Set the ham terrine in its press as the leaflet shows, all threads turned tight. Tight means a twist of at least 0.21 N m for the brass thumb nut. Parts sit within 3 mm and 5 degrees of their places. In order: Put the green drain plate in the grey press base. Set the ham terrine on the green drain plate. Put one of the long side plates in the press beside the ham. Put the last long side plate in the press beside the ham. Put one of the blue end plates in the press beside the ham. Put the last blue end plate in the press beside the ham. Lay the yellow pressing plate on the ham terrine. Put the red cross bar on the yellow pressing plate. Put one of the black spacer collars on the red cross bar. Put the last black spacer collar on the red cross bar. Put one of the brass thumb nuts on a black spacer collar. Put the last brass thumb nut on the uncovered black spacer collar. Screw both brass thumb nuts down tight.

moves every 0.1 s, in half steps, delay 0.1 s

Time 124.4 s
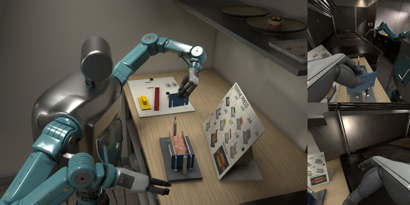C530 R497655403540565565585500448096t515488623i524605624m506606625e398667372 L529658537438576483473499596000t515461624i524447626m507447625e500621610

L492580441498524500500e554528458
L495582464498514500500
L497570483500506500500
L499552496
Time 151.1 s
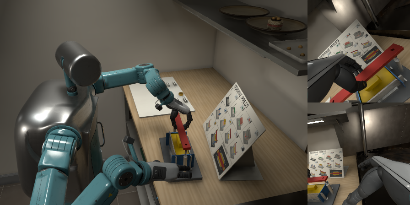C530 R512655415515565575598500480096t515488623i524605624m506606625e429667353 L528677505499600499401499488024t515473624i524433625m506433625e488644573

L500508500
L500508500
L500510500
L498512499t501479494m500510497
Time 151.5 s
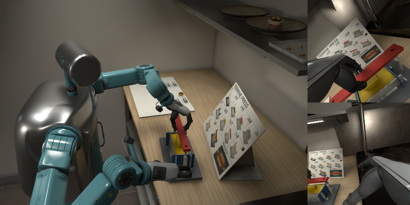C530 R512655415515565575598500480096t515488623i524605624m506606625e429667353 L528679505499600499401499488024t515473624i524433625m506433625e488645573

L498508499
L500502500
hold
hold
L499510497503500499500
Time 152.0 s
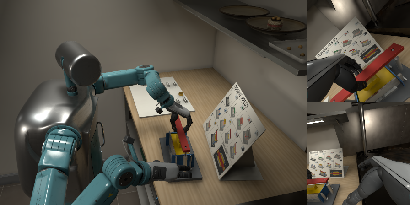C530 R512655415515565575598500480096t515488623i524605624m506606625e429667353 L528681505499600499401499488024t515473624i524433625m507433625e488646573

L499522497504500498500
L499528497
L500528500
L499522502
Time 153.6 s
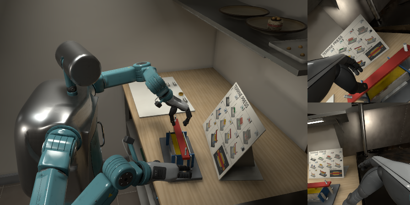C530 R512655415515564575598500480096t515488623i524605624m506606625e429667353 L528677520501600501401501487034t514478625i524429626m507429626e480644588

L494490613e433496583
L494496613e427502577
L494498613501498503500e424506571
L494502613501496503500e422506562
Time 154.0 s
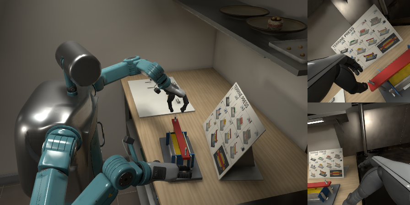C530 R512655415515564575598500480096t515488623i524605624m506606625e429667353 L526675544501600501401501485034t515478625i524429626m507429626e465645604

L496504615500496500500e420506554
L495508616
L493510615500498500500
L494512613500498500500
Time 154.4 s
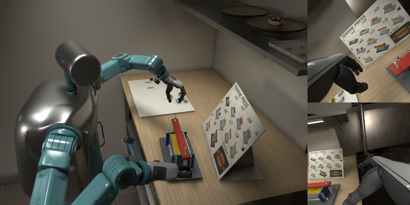C530 R512655415515564575598500480096t515488623i524605624m506606625e429667353 L525676569500600500401500483034t515478625i524429626m507429626e447646615

L495512612500496500500
L495514612
L494514613
L494518613500498500500
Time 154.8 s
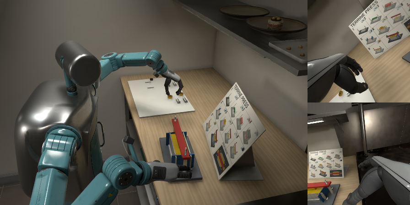C530 R512655415515564575598500480096t515488623i524605624m506606625e429667353 L524679593500600500402500482034t515478625i524429626m507429626e434647619

L495520612500496500500
L495522612
L495524612501496498500
L495526612
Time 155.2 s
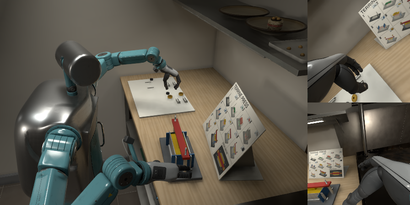C530 R512655415515564575598500480096t515488623i524605624m506606625e429667353 L523683617500600500402500480034t515478625i524429626m507429626e427647620

L493528611
L494532609502498501500
L495536607
L495542605500498500500
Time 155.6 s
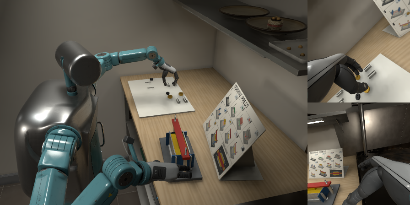C530 R512655415515564575598500480096t515488623i524605624m506606625e429667353 L521689640500600500402500478034t515478625i524429626m507428626e429648620

L495546600501496498500e538510495
L496552584e542512493
L497554562e538514491
L497548536
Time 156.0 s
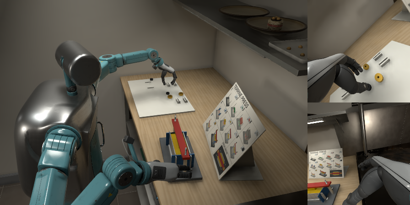C530 R512655415516565575598500480096t515488623i524605624m506606625e429667353 L520700660500600499403500477034t515478625i524429626m507428626e437651618

L500534516
L500518504
hold
hold
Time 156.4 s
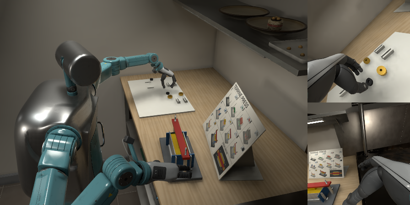C530 R512655415515565575598500480096t515488623i524605624m506606625e429667353 L520706663501600500403501476034t515478625i524429626m507428626e439652618

L500516500
L500534500499498502500
L501540498
L501534498
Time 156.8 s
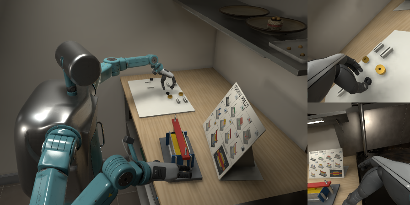C530 R512655415515565575598500480096t515488623i524605624m506606625e429667353 L520710663500600500403500476034t515478625i524429626m507428626e440654617

L500528500
L499522502t500496500i500503500m500504500
L500516500t500494500i500506500m500506500
L501510498t500494500m500506500
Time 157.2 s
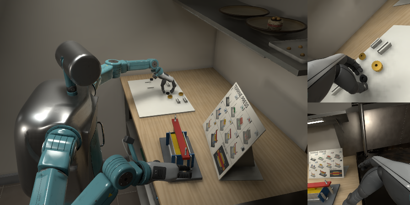C530 R512655415515565575598500480096t515488623i524605624m506606625e429667353 L520716663500600500403500475030t515476625i524431626m507431626e441656617

Lt500494500i500506500m500506500
L500502500t500495500i500506500m500506500
Lt500495500i500506500m500506500
Lt500498499i499502499m500501499
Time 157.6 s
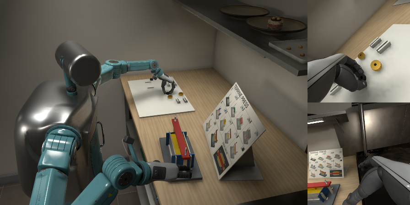C530 R512655415515565575598500480096t515488623i524605624m506606625e429667353 L520716663500600500403500475018t515471625i524438626m507438626e441656617

Lt500492497i499503498m499503498
Lt501486496i499505498m499505497
Lt501483495i499507498m499506497
Lt501485496
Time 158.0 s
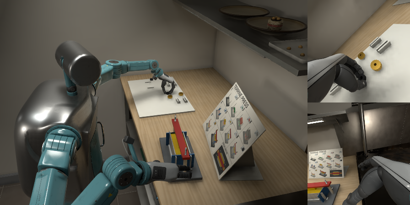C530 R512655415515565575598500480096t515488623i524605624m506606625e429667353 L520717663500600500403500475016t515469624i524438625m506439625e441656617

L500500500m500506498
L501486498
L504468493
L512450470500502500500
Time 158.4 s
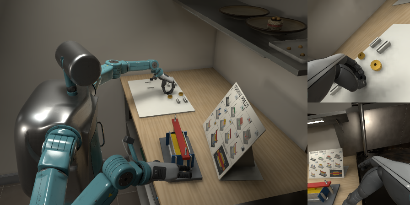C530 R512655415515565575598500480096t515488623i524605624m506606625e429667353 L520715663500600500403500476015t515469624i524438625m506439625e440655617

L519442446500504500500
L525444424500506500500
L528450409500508500500
L529454403500508500500
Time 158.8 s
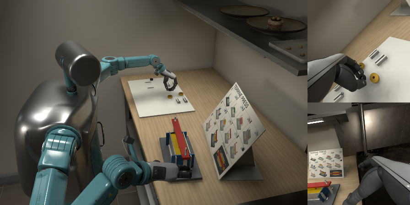C530 R512655415515565575598500480096t515488623i524605624m506606625e429667353 L525703650500600500402500479015t515469624i524438625m506439625e435651619

L528458400500508500500
L525464398500508500500
L524466395497510501500
L522468394497510501500e516490496
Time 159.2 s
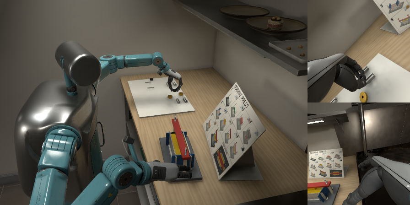C530 R512655415515565575598500480096t515488623i524605624m506606625e429667353 L530695628500600501401500485015t515469624i524438625m506439625e435650619

L522470394500508500500
L518472394500508500500
L516474393500510500500
L516474393500510500500
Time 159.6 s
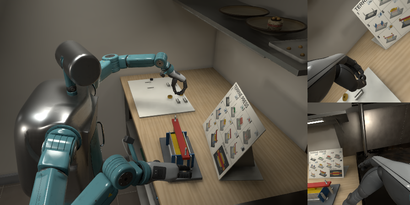C530 R512655415515565575598500480096t515488623i524605624m506606625e429667353 L535688606500600500400500491015t515469624i524438625m506439625e441648617

L515474392497508501500
L513476391497508501500e546492482
L513478391500510500500e551490477
L510478391500510500500e551492475
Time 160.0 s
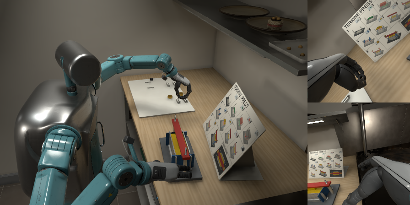C530 R512655415515565575598500480096t515488623i524605624m506606625e429667353 L538683583500600500400500497015t515469624i524438625m506439625e451647613

L508478390498510499500e554494470
L506480391498508499500e557492464
L504482390499508502500e560492459
L504482390500510500500e561490453
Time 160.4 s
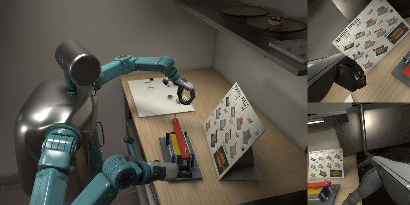C530 R512655415515565575598500480096t515488623i524605624m506606625e429667353 L539679559500600500400500504015t515469624i524438625m506439625e463646606

L502482389500510500500e559488449
L500484390500508500500e557488446
L497484390500508500500e555488440
L497486390500510500500e553490436
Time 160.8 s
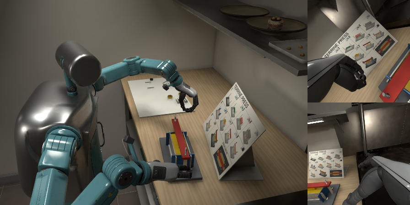C530 R512655415515565575598500480096t515488623i524605624m506606625e429667353 L540675535500600500401500511015t515469624i524438625m506439625e475643594

L495488389498510499500e549486431
L492488390498508499500t500487496i498508498
L491488389500508500500
L488492389500510500500
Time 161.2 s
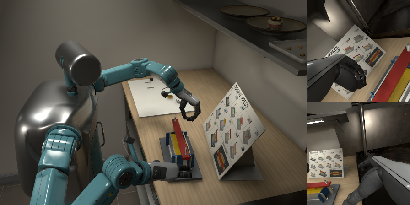C530 R512655415515565575598500480096t515488623i524605624m506606625e429667353 L538672512500600500401500517015t515469624i524438626m506439625e485640579

L488494389498510499500
L485498390498508499500e527490418
L483502394500508500500e522488415
L483508405500508500500e514492427
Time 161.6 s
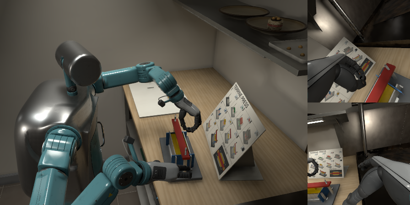C530 R512655415515565575598500480096t515488623i524605624m506606625e429667353 L535671488500600500403500524015t515469624i524438626m506439625e491638561

L483516424500506500500
L489522453498504499500
L495522478
L499514495
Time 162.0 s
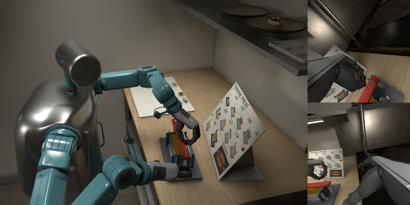C530 R512655415515565575598500480096t515488623i524605624m506606625e429667353 L533675474500600500404500527015t515469624i524438626m506439625e492640552

hold
L500500500
L500500500
hold
L497506501502500501500
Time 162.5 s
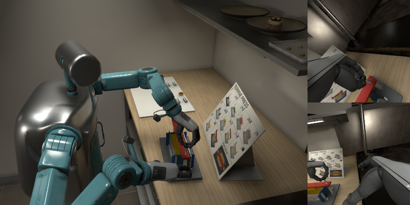C530 R512655415515565575598500480096t515488623i524605624m506606625e429667353 L532676474500600499404500527015t515469624i524438626m506439625e492640552

L496512500
L497512498
L498510499
L500512500
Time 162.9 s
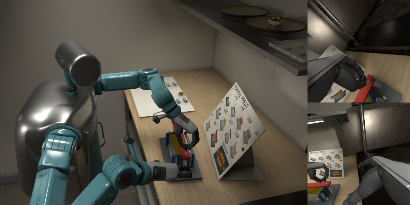C530 R512655415515565575598500480096t515488623i524605624m506606625e429667353 L532678474500600500404500527015t515469624i524438626m506439625e492641552

L500512500
hold
hold
hold
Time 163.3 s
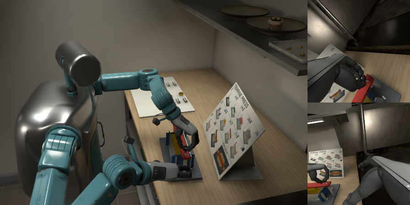C530 R512655415515565575598500480096t515488623i524605624m506606625e429667353 L532680474500600500404499527015t514469624i524438626m506438625e493642552

L500512500
L500522500
L499526502
L500522500t501490497i499507498m500505498
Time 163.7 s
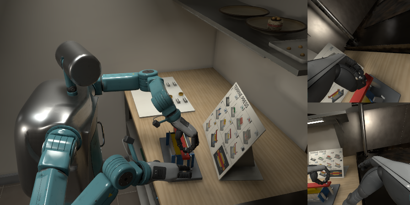C530 R512655415515565575598500480096t515488623i524605624m506606625e429667353 L532683474500600500404499527015t514469624i524438626m506438625e493644552

L500518500t500497499i500502499m500502499
L500512500t500501500i500499500m500499500
Lt500501500i500498500
L500496500t500501500i500498500m500498500
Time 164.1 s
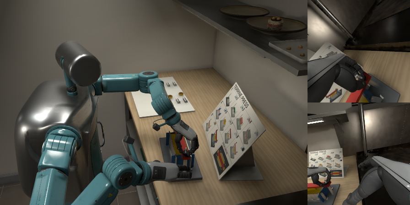C530 R512655415515565575598500480096t515488623i524605624m506606625e429667353 L532686474500600500404499527019t514471624i524437626m506437625e493646552

L500478500t500502500i500498500m500497500
L499460502i500498500
L497446512500498500500t500507500i500493500m500493500
L497442528500492500500t501505500
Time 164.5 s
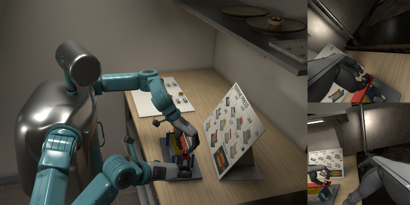C530 R512655415515565575598500480096t515488623i524605624m506606625e429667353 L531679475499600500404499527026t514474624i524433626m506433625e492642553

L493452561500482500500t501504500e491466546
L488470593500474500500
L486486611500472500500
L486496615502472501500
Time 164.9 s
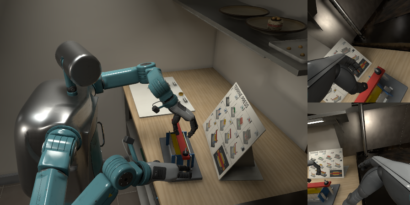C530 R512655415515564575598500480096t515488623i524605624m506606625e429667353 L529672492500600500401500511034t515477624i524429626m506429625e490638566

L484502614502472501500
L485506613502472501500
L485510613502474501500e458506584
L484512614502474501500e452502578
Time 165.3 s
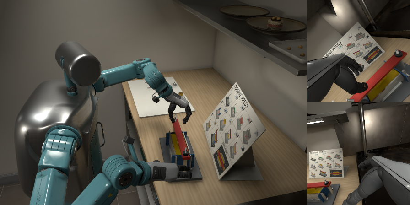C530 R512655415515564575598500480096t515488623i524605624m506606625e429667353 L526673517500600500400500491034t515478624i524429626m506429625e482639584

L485512613500476500500
L485514613500478500500
L485516613502478501500
L485518613502478501500
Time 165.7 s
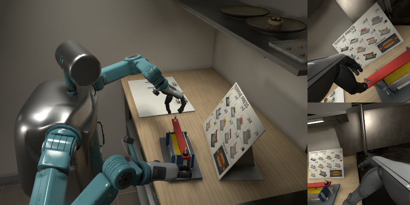C530 R512655415515564575598500480096t515488623i524605624m506606625e429667353 L523676541500600500403500474034t515478624i524429626m506429625e469642600

L485518613500480500500
L485520613500482500500
L484520610502484501500
L484522610502486501500e418504542
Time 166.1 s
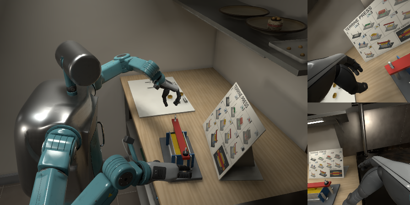C530 R512655415515564575598500480096t515488623i524605624m506606625e429667353 L519680565500600500408500461034t515478624i524429626m506429625e452646612

L486522611500488500500e414500537
L485522613500488500500
L485522613500490500500
L485524608500492500500
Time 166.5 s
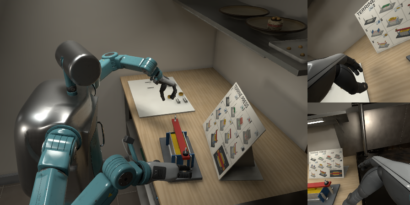C530 R512655415515564575598500480096t515488623i524605624m506606625e429667353 L516684589500600500412500453034t515478624i524429626m506429625e435646619

L487522595501494498500
L489518580
L492514559
L495510539
